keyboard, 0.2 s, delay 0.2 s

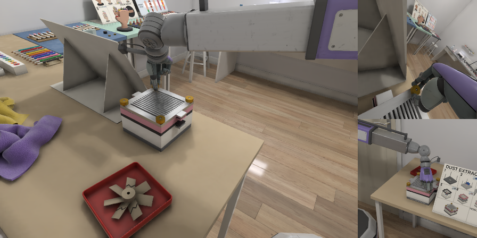R -66 341 673, 0 100 0, 2 0 100, 15, tips 11 33 121, 25 61 123, 5 64 122, -8 28 65, -17 31 56. Base. Camera 1216, 3 58 81, 100 -5 0

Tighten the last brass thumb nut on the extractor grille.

> e1 x15 thumb 2 0 0
